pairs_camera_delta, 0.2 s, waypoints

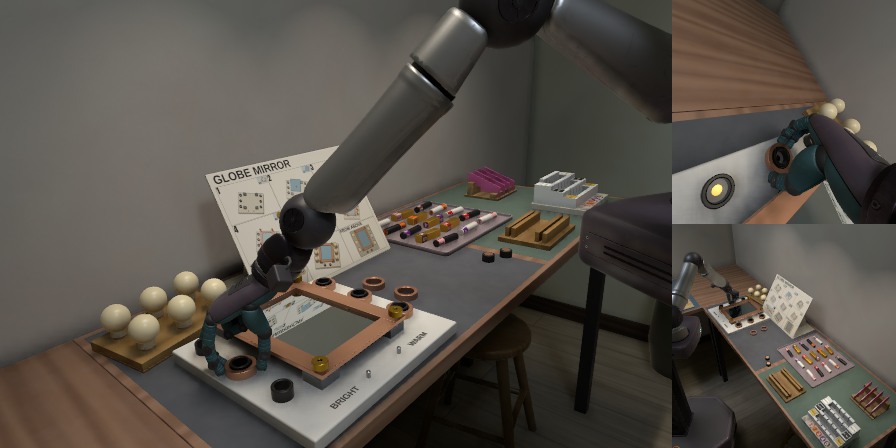R -140 202 697, 5 95 31, -100 4 4, 43, tips 15 16 125, 24 74 126, 6 74 125, -10 42 56, -22 42 51. Base. Camera 436, -6 -95 -31

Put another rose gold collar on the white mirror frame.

position x=+1 y=-17 z=-4 grip=+13 thumb thumb_x=+0 thumb_y=-7 thumb_z=+0 index index_x=+0 index_y=+9 index_z=+0 middle middle_x=+0 middle_y=+9 middle_z=+0 ring ring_x=+0 ring_y=-1 ring_z=+2 little little_x=+1 little_y=-1 little_z=+1 | base forward=+0 left=+0 turn_left=+0.0
